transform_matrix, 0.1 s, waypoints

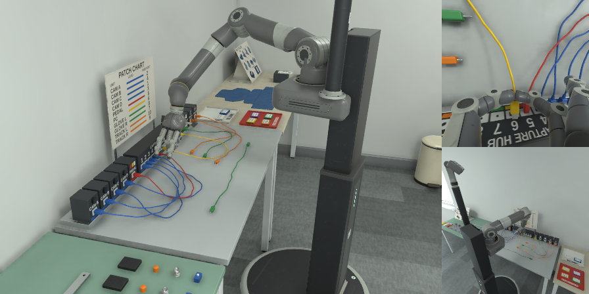R 635 140 60, 2 23 -97, -24 94 22, 0, tips 0 -13 158, 30 103 173, 0 8 161, -30 103 172. Base. Camera -402 1521 820, 45 -80 -40, -87 -50 1
matrix: -0.971 -0.240 0.017 0.635 -0.230 0.945 0.233 0.140 -0.072 0.222 -0.972 0.060; gripper: 0.000; thumb: 0.000 -0.013 0.158; index: 0.030 0.103 0.173; middle: 0.000 0.008 0.161; ring: -0.030 0.103 0.172
base: 0.000 0.000 0.000

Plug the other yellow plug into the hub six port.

matrix: -0.970 -0.241 0.018 0.635 -0.231 0.945 0.233 0.140 -0.073 0.222 -0.972 0.060; gripper: 0.001; thumb: 0.000 -0.011 0.157; index: 0.030 0.107 0.171; middle: 0.000 0.004 0.158; ring: -0.030 0.105 0.171
base: -0.001 0.000 0.000
